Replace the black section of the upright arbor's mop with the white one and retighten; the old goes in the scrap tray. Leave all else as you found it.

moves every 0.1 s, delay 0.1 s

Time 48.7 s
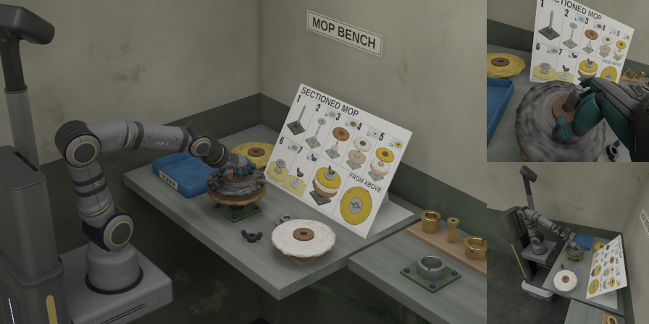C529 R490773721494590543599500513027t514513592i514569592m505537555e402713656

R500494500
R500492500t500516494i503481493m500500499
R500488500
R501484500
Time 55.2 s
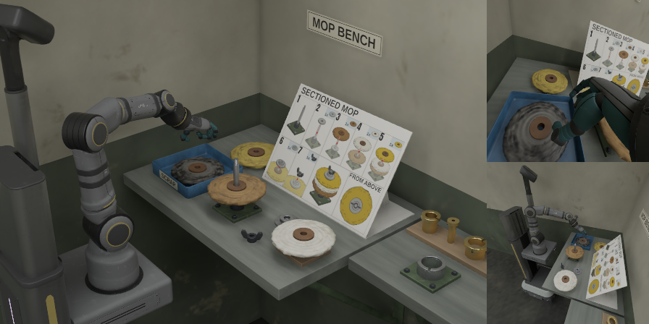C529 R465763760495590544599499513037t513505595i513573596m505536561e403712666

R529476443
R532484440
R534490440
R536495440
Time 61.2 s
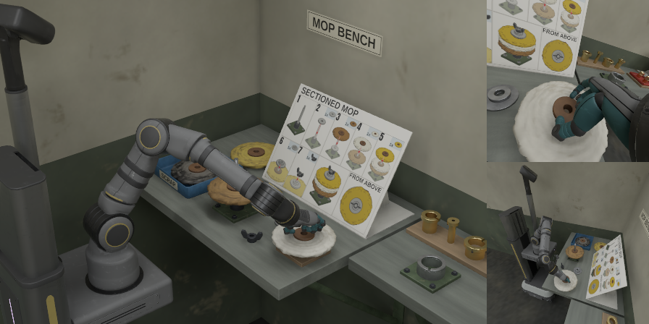C529 R533786670494590543599500513028t514513592i513568592m505537553e445722681

R500494500
R500491500
R500483500
R499473501
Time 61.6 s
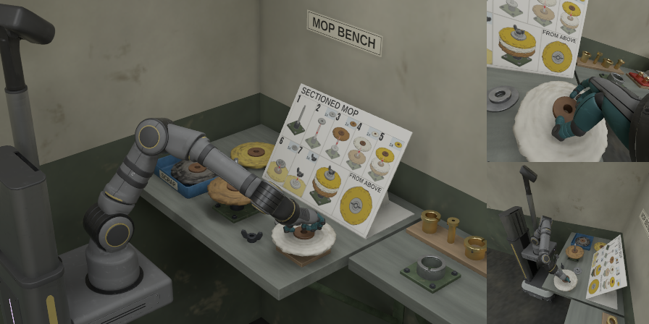C529 R533784670494590543599500513028t514513592i513568592m505537553e444721681

R495459507
R489449514
R480445525
R471448534
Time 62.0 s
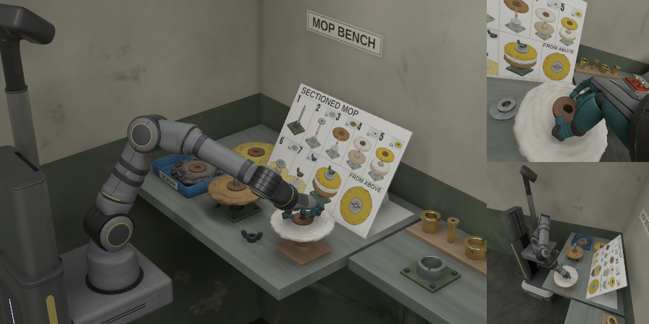C529 R531773672495590543599500513028t514513592i513568592m505537553e439718679

R463456542
R460465546t499518494m500500499
R459472549
R458475551
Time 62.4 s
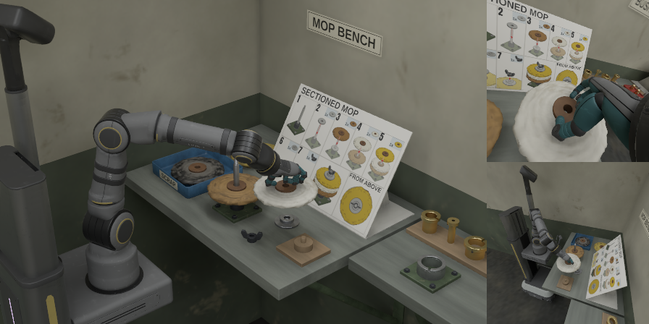C529 R520757685494590543599500513027t514513592i513568592m505537553e419712666

R456478553
R454483554
R454489555
R455495553
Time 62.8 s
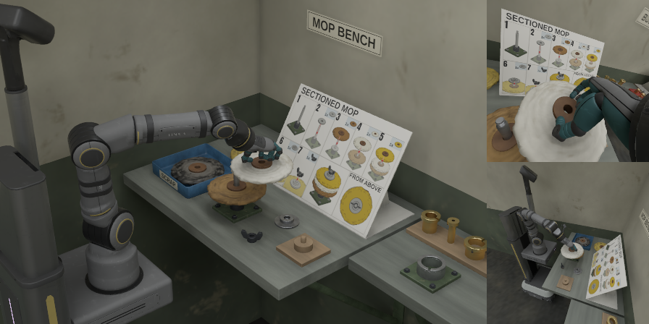C529 R505750703495590543599500513028t513512592i513568592m505537553e408713652

R463501545
R472506533
R484506520
R493504509
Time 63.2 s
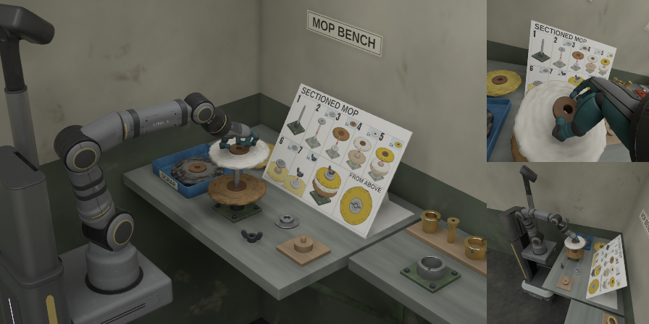C529 R492749719495590543599499513028t513512592i513568592m505537553e402714651

hold
hold
hold
hold
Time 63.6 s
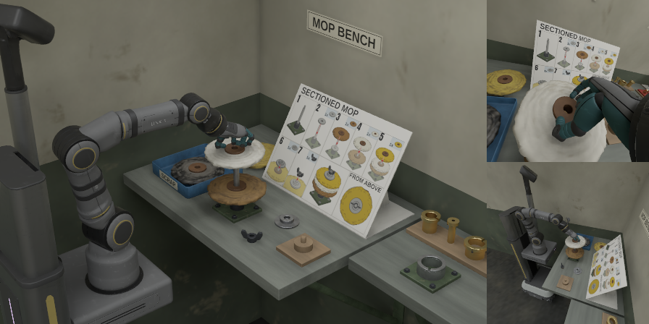C529 R490751721495590543599500513028t513512592i513568592m505537553e402714651

Rt499518493i504479491
hold
R502500500
hold
hold
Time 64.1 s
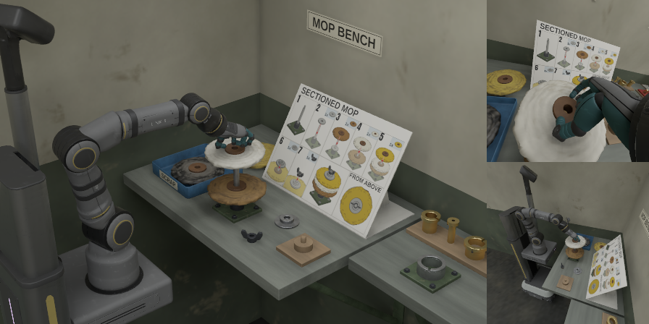C529 R490751721494590543599500513028t513513592i513568592m505537553e402714651

hold
R501503500
R501506501
R501510501
R501513501
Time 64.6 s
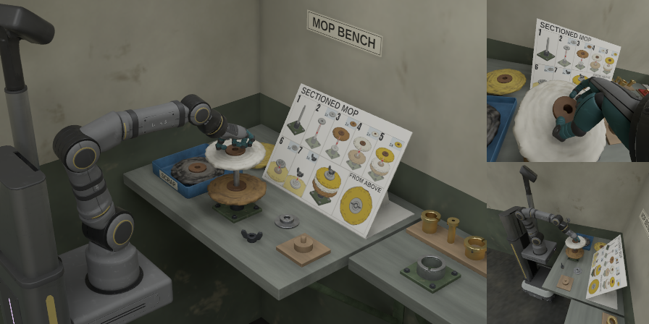C529 R490752721494590543599500513028t513513592i513568592m505537553e402714652

R500515500
R500515500
R500515499
R501515499
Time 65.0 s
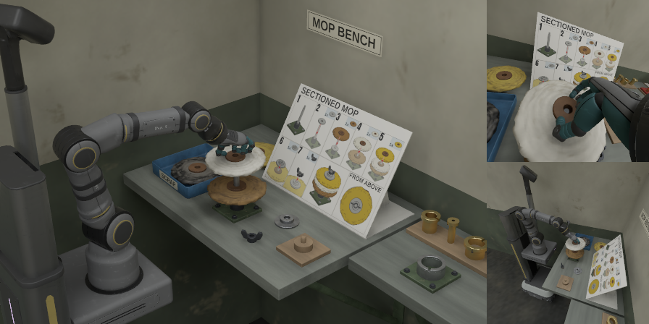C529 R490757721494590543599500513028t513513592i513568592m505537553e402714652

R501516500
R501516500
R501518500
R501519500
